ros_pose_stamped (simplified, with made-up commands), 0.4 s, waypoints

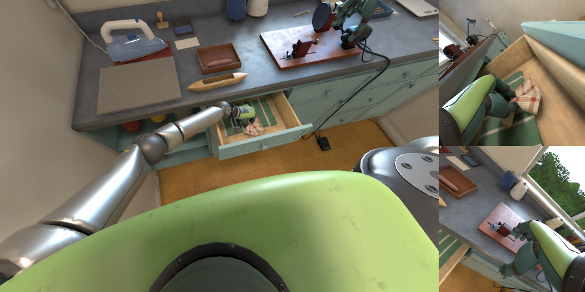R 520 -586 1125, 1 0 -100, 100 0 1, 74, tips 15 2 124, 21 91 125, 4 91 125, -13 92 122, -27 93 108. L 461 -291 759, 2 -26 -97, -8 96 -26, 2, tips 15 -36 125, 22 -53 126, 4 -53 126, -12 -47 122, -28 -49 109. Camera 106 -17 1427, 37 -11 -92, -29 -96 0
right_pose: {position: {x: 0.5197, y: -0.5859, z: 1.1246}, orientation: {x: 0.709, y: 0.705, z: 0.003, w: 0.005}}
right_gripper: {position: 0.0739}
right_thumb: {thumb_x: 0.0154, thumb_y: 0.0023, thumb_z: 0.1241}
right_index: {index_x: 0.0210, index_y: 0.0911, index_z: 0.1254}
right_middle: {middle_x: 0.0041, middle_y: 0.0913, middle_z: 0.1254}
right_ring: {ring_x: -0.0127, ring_y: 0.0920, ring_z: 0.1219}
right_little: {little_x: -0.0274, little_y: 0.0929, little_z: 0.1078}
left_pose: {position: {x: 0.4610, y: -0.2914, z: 0.7587}, orientation: {x: -0.039, y: 0.991, z: -0.130, w: 0.004}}
left_gripper: {position: 0.0019}
left_thumb: {thumb_x: 0.0146, thumb_y: -0.0363, thumb_z: 0.1253}
left_index: {index_x: 0.0216, index_y: -0.0534, index_z: 0.1261}
left_middle: {middle_x: 0.0043, middle_y: -0.0530, middle_z: 0.1258}
left_ring: {ring_x: -0.0124, ring_y: -0.0470, ring_z: 0.1220}
left_little: {little_x: -0.0277, little_y: -0.0489, little_z: 0.1094}

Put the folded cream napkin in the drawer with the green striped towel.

right_pose: {position: {x: 0.5198, y: -0.5857, z: 1.1247}, orientation: {x: 0.709, y: 0.705, z: 0.003, w: 0.005}}
right_gripper: {position: 0.0741}
right_thumb: {thumb_x: 0.0154, thumb_y: 0.0018, thumb_z: 0.1244}
right_index: {index_x: 0.0209, index_y: 0.0909, index_z: 0.1252}
right_middle: {middle_x: 0.0042, middle_y: 0.0915, middle_z: 0.1255}
right_ring: {ring_x: -0.0126, ring_y: 0.0913, ring_z: 0.1216}
right_little: {little_x: -0.0273, little_y: 0.0931, little_z: 0.1077}
left_pose: {position: {x: 0.4616, y: -0.2798, z: 0.7469}, orientation: {x: -0.038, y: 0.994, z: -0.102, w: 0.005}}
left_gripper: {position: 0.0000}
left_thumb: {thumb_x: 0.0164, thumb_y: -0.0553, thumb_z: 0.1184}
left_index: {index_x: 0.0203, index_y: -0.0425, index_z: 0.1218}
left_middle: {middle_x: 0.0046, middle_y: -0.0479, middle_z: 0.1232}
left_ring: {ring_x: -0.0124, ring_y: -0.0466, ring_z: 0.1218}
left_little: {little_x: -0.0275, little_y: -0.0494, little_z: 0.1093}
